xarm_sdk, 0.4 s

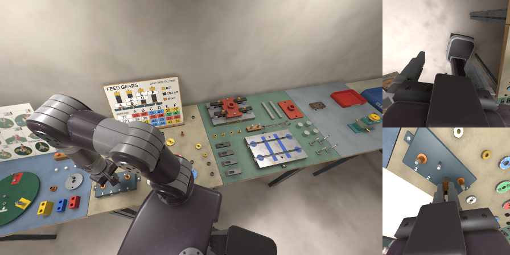R 379 -166 100, 0 0 -100, -15 -99 0, 12. L 357 284 237, 0 0 -100, 0 -100 0, 94. Base. Head -72 54. Camera -35 -69 826, 18 -55 -81, -95 -30 0
right.set_servo_cartesian([379.5, -166.5, 99.9, -179.9, 0.0, -8.5])
right.set_gripper_position(108)
left.set_servo_cartesian([356.7, 283.8, 236.5, 179.9, 0.1, 0.0])
left.set_gripper_position(850)
base.move(0.0, 0.0, 0.0)
head.move(-72.3, 54.4)

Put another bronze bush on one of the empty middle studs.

right.set_servo_cartesian([379.1, -166.5, 66.3, -179.9, 0.0, -8.5])
right.set_gripper_position(0)
left.set_servo_cartesian([356.5, 283.9, 236.6, 180.0, 0.1, 0.0])
base.move(0.1, 0.0, 0.0)
